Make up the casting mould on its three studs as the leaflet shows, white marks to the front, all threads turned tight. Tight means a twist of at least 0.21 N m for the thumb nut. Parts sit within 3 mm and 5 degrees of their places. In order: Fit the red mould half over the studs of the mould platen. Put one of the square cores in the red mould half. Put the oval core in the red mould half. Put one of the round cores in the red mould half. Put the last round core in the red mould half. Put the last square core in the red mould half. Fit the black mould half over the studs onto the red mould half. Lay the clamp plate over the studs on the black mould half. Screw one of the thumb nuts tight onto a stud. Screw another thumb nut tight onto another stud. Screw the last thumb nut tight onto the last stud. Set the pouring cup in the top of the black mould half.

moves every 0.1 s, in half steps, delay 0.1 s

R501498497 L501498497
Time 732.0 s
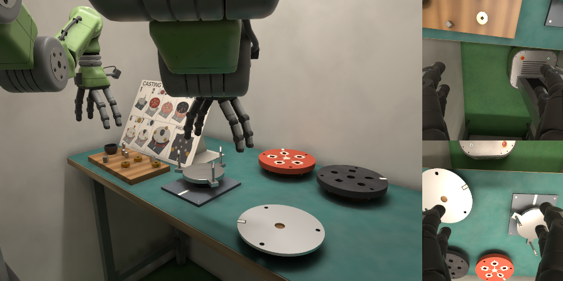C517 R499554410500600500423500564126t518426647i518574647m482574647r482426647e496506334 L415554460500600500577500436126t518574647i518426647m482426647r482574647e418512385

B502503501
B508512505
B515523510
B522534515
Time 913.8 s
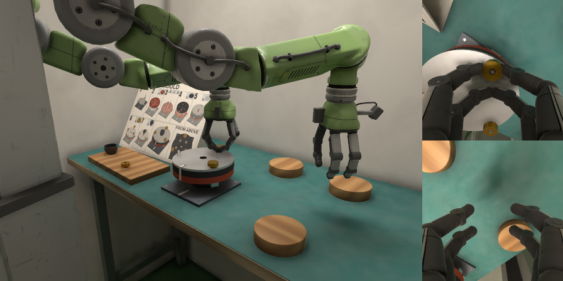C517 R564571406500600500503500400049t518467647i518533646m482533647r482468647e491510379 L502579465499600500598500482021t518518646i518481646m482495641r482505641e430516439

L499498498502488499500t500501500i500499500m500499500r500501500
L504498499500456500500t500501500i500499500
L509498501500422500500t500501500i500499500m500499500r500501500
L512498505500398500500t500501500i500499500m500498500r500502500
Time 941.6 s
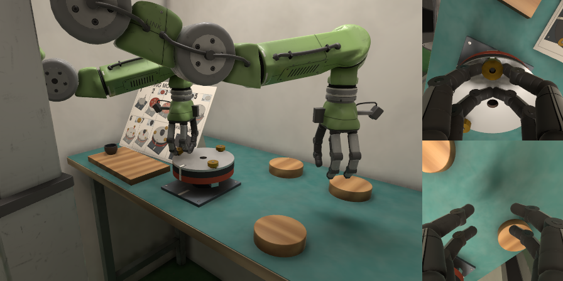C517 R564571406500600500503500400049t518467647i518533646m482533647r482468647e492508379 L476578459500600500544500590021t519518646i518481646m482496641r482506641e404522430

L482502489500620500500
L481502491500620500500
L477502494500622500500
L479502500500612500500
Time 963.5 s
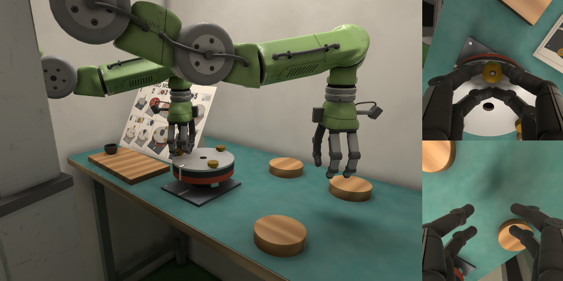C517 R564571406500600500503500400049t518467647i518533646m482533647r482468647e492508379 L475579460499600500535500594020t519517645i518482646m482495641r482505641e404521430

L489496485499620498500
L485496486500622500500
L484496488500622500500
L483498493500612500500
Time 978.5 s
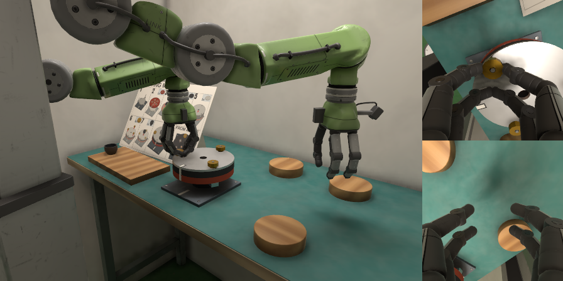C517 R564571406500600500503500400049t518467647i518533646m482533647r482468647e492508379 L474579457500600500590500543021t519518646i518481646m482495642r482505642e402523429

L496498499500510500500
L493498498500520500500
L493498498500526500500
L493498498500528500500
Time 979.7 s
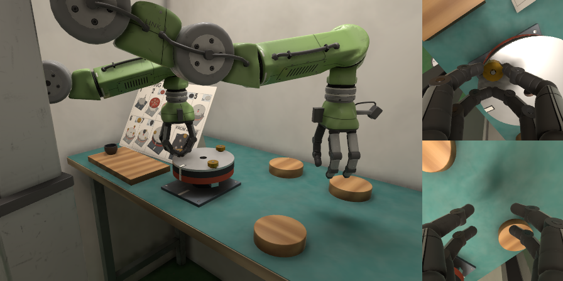C517 R564571406500600500503500400049t518467647i518533646m482533647r482468647e491508379 L472579457500600500596500527021t519518646i518482646m482495642r482505642e401523429

Li501539478
L499498496i501539478
Li501539478
Lt500481492i501527488m500518490r500482490
L500498492499496498500t500495498i500507498m500505498r500495498
L501498491499492498500t500501500i500499500m500499500r500501500
L502500493500484500500t500501500i500499500m500498500r500502500
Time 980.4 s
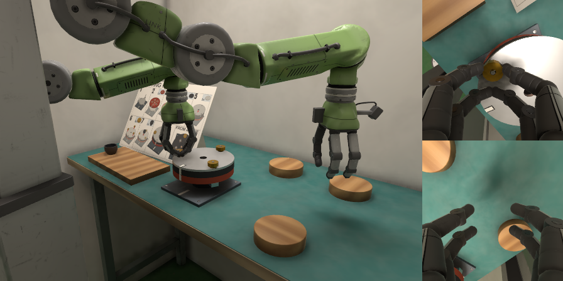C517 R564571406500600500503500400049t518467647i518533646m482533647r482468647e492508379 L472579457500600500596500527022t519519647i518481647m482494643r482505643e401523429

L503500495500476500500t500501500i500499500m500498500r500502500
L503500497500472500500t500501500i500499500m500498500r500502500
L502498499500474500500t500506499i500494499m500489501r500511501
L500498500t500507499m500486502r500515502
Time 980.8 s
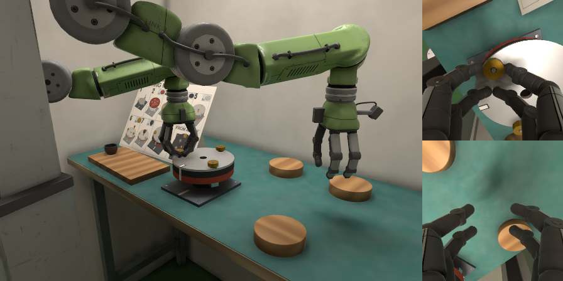C517 R564571406500600500503500400049t518467647i518533646m482533647r482468647e492508379 L473579457500600500591500541028t519522647i518479647m482492643r482508643e402523429

Lt500505500i500497500m500487503r500513503
Lt500499500m500491502r500509502
hold
Lt500497500i500503500m500503501r500498501
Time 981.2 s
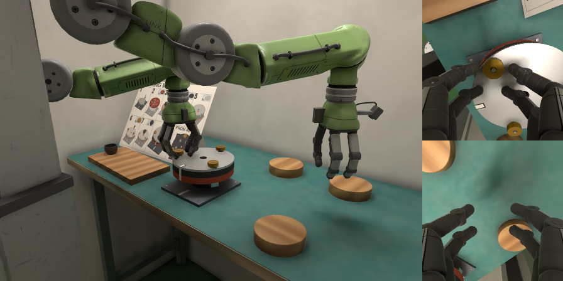C517 R564571406500600500503500400049t518467647i518533646m482533647r482468647e492508379 L473579457500600500588500547038t519528646i518474646m482478646r482522646e402522429

Lt500493500i500509500m500510501r500491501
Lt500489500i500512500m500511500r500489500
Lt500489500i500510500m500506500r500495500
Lt500498499i500503499m500503499r500497499
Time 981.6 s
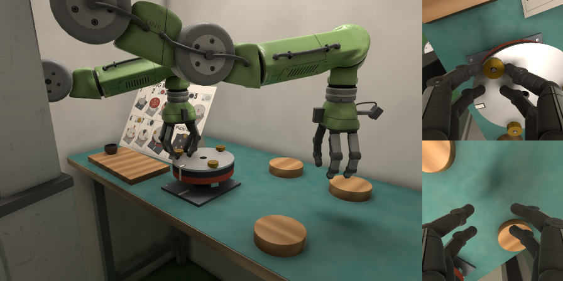C517 R564571406500600500503500400049t518467647i518533646m482533647r482468647e492508379 L474579457500600500588500547025t519521647i518480647m482484647r482517647e402522429

Lt500488495i500519492m500516493r500484493
Lt500478489i500533482m500529484r500471484
Lt500472485i500540476m500533478r500467479
L498500501500502500500i500539478m500526483r500474483
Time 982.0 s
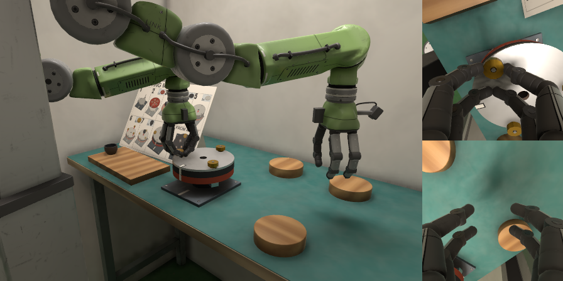C517 R564571406500600500503500400049t518467647i518533646m482533647r482468647e492508379 L474579457500600500588500547022t519520647i518482647m482495643r482506643e402522429

L497498499500510500500t500472486i500540477m500527483r500473483
L495498497500518500500
L495498497499520498500i500540477
L496498499499518498500
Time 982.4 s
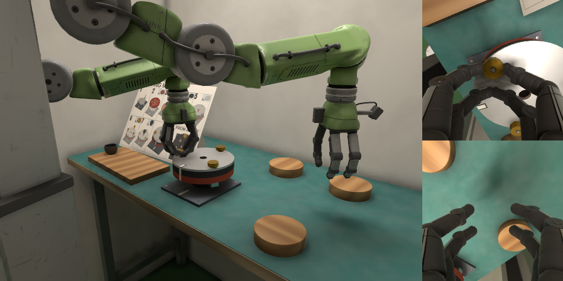C517 R564571406500600500503500400049t518467647i518533646m482533647r482468647e492508379 L473579456500600500591500541021t520519646i518482646m482496642r482505642e402523429

L496498499500512500500
hold
hold
Lt499481492i500528487m500519489r500481490
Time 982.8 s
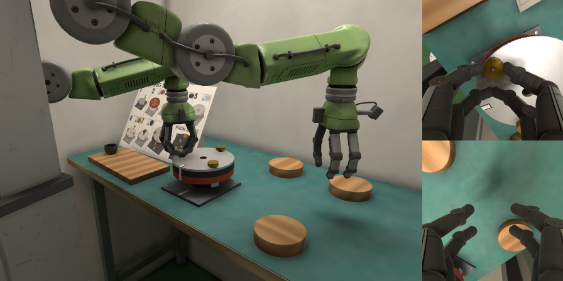C517 R564571406500600500503500400049t518467647i518533646m482533647r482468647e492508379 L473579456500600500594500534022t520519646i518481646m482496642r482505642e401523429

Lt500496499i500507498m500505498r500495498
Lt500501500i500499500m500499500r500501500
Lt500501500i500499500m500499500
Lt500502500i500499500m500499500r500501500
Lt500502500i500499500m500498500r500502500
Lt499507500i500494500m500490501r500511501
Lt498511500i500488499m500480502r500519502
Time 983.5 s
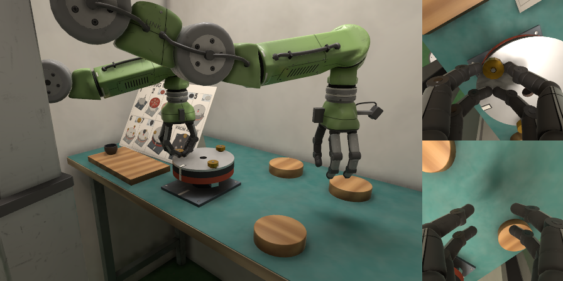C517 R564571406500600500503500400049t518467647i518533646m482533647r482468647e492508379 L473579456500600500594500533028t521522646i518478647m482493643r482508643e401523429

Lt498508500i500491500m500480503r500519503
Lt499502500i500495500m500486502r500513502
Lm500493501r500507501
Lt500499500m500496501
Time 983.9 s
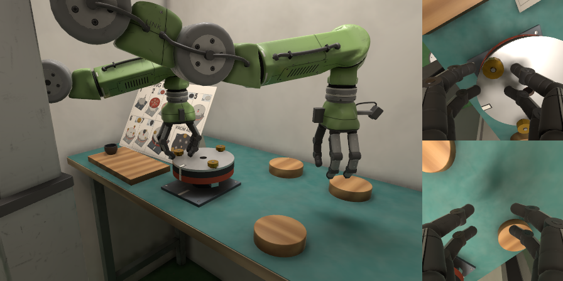C517 R564571406500600500503500400049t518467647i518533646m482533647r482468647e492508379 L473579456500600500595500533047t519532647i518469647m482473646r482527646e401523429

L496492501
L492470507500498500500
L482458522500494500500
L460474559500482500500
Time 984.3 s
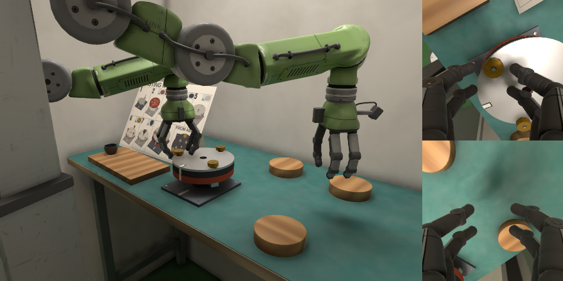C517 R564571406500600500503500400049t518467647i518533646m482533647r482468647e492508379 L472576457500600500594500533046t519531647i518469647m482469647r482530646e401522429

L441498592500474500500
L431510607500470500500
L428514611502470499500
L423518608503468501500
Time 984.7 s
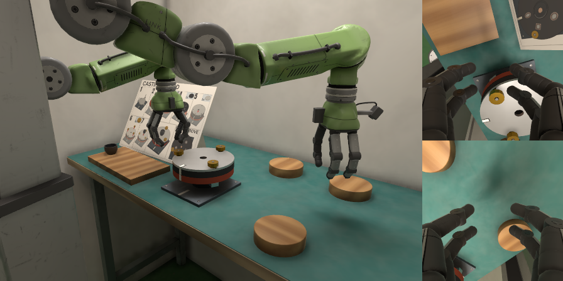C517 R564571406500600500503500400049t518467647i518533646m482533647r482468647e492508379 L462574474500600499587500549046t519531647i518469647m482469647r482530646e400521430

L418518601503468501500
L407518590503468501500
L399516578503468501500
L395516560503470501500
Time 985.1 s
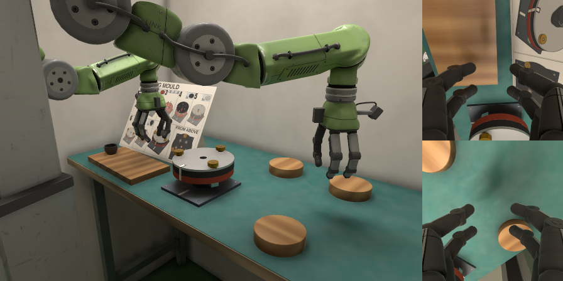C517 R564571406500600500503500400049t518467647i518533646m482533647r482468647e492508379 L444577496500600499574500568046t519531647i518469647m482469647r482530646e399523434

L394516550503472501500
L394516543501474502500
L397514540501474502500
L395514541503474501500
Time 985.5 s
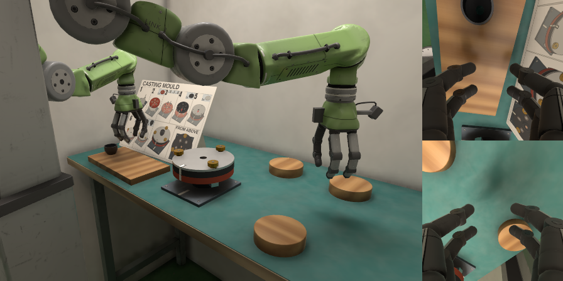C517 R564571406500600500503500400049t518467647i518533646m482533647r482468647e492508379 L422581508501600499558500582046t519531647i518469647m482469647r482530646e396524436

L405518538503476501500
L432526525501482502500
L462530514501490502500
L485520505
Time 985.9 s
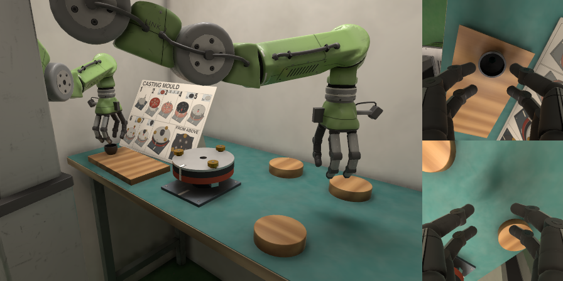C517 R564571406500600500503500400049t518467647i518533646m482533647r482468647e492508379 L403585516501600499543500590046t519531647i518469647m482469647r482530646e394525439

hold
hold
hold
hold
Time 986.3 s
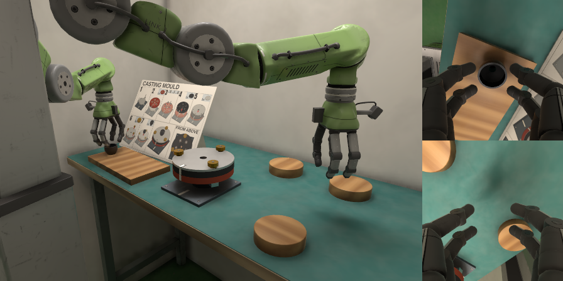C517 R564571406500600500503500400049t518467647i518533646m482533647r482468647e492508379 L401588517500600500542500591046t519531647i518469647m482469647r482530646e394526440

hold
hold
hold
Re500490500 L501510497e500492500
L501522497
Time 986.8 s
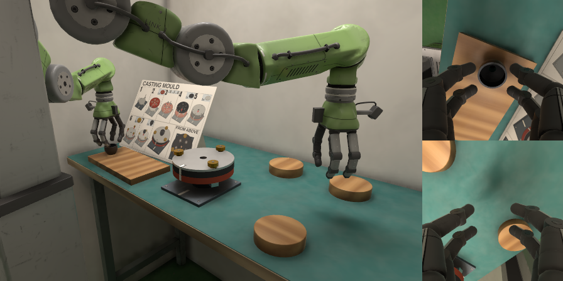C517 R564571406500600500503500400049t518467647i518533646m482533647r482468647e492508379 L401588517500600500542500591046t519531647i518469647m482469647r482530646e394526440

L499524498
L497522499
L498512501
hold
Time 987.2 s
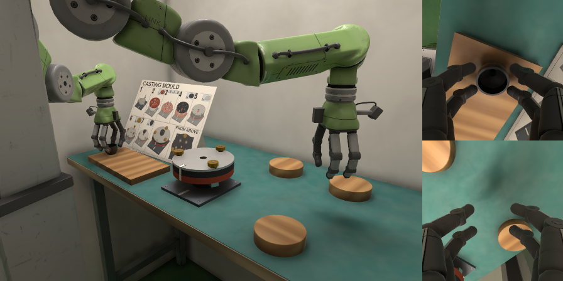C517 R564571406500600500503500400049t518467647i518533646m482533647r482468647e492507379 L401593516500600500542500591046t519531647i518469647m482469647r482530646e394526440

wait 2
Lt500494500i500506500m500506500r500495501
Lt500489500i500511500m500512500r500490501
Lt500489500i500512500m500512500r500489500
Lt500497499i500505498m500506498r500495498
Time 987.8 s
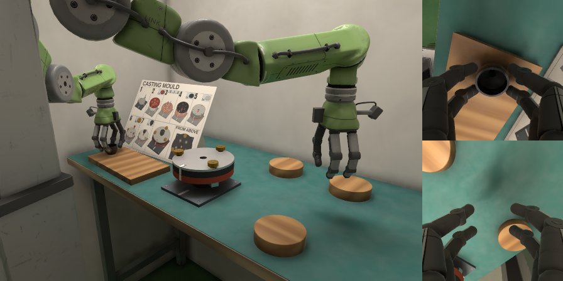C517 R564571406500600500503500400049t518467647i518533646m482533647r482468647e492507379 L401593517500600500542500591036t519525647i518474647m482474647r482526647e394526440

Lt500496498i500507497m500509496r500493497
Lt499492496i500512495m500514494r500488495
L499484498i500510497m500512496
L501458497
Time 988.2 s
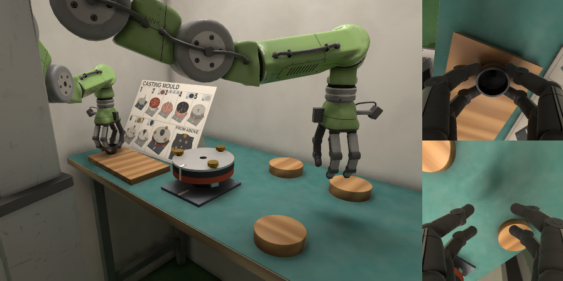C517 R564571406500600500503500400049t518467647i518533646m482533647r482468647e492507379 L401594516500600500542500591030t519523646i518478646m482477646r482523646e394526440

L526442490r500489497
L564440476r500490497
L592450465
L605464459
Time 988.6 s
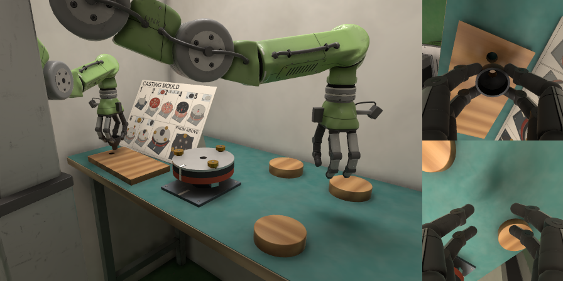C517 R564571406500600500503500400049t518467647i518533646m482533647r482468647e492507379 L408583514500600500542500591029t518523646i518478646m482477646r482523646e395523438

L602474451
L595476447
L592474440
L595472428
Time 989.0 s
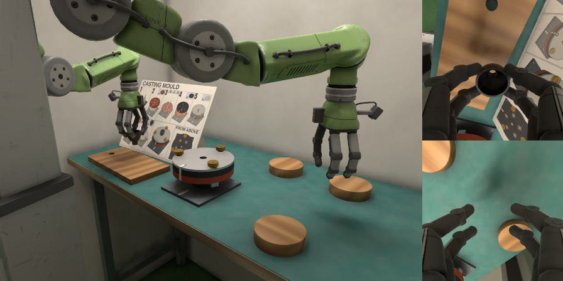C517 R564571406500600500503500400049t518467647i518533646m482533647r482468647e492507379 L430577504499600500542500591029t518523646i518478646m482477646r482523646e397521435

L596472420
L597472415
L597472415
L599472415
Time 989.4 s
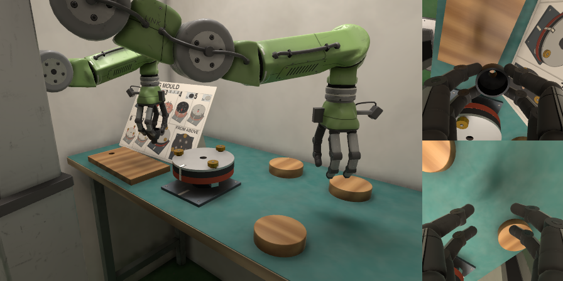C517 R564571406500600500503500400049t518467647i518533646m482533647r482468647e492507379 L450571488499600501542500591029t518523646i518478646m482477646r482523646e399517432

L599472415
L599476415
L598488417
L594506418
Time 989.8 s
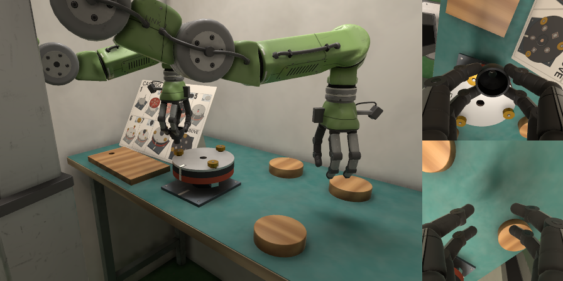C517 R564571406500600500503500400049t518467647i518533646m482533647r482468647e492507379 L472566470499600501542500591029t518523646i518478646m482477646r482523646e406513432

L577518432
L550524453
L528520475
hold
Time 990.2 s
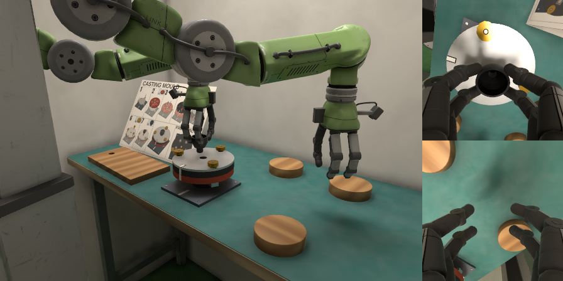C517 R564571406500600500503500400049t518467647i518533646m482533647r482468647e492507379 L488569456499600500542500591029t518523646i518478646m482477646r482523646e415512432

L499500498
hold
hold
hold
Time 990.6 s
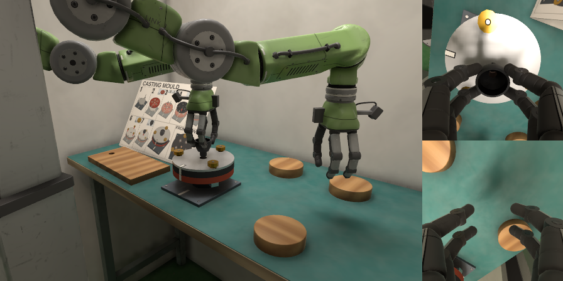C517 R564571406500600500503500400049t518467647i518533646m482533647r482468647e492507379 L490570455500600500542500591029t518523646i518478646m482477646r482523646e416513432

Re500488500 L498510501e500492500
L498520501e500498500
L497524499
L496522499
